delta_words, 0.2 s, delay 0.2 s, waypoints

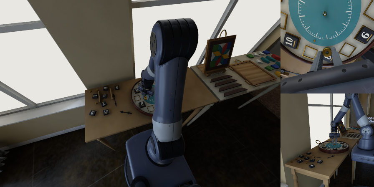R 42 645 430, -1 100 -1, 86 1 -51, 27. Base. Camera 734, 0 81 58, 100 0 0

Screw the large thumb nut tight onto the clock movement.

R right 66 up 4 away 70 ccw 17 close 27 B500500500
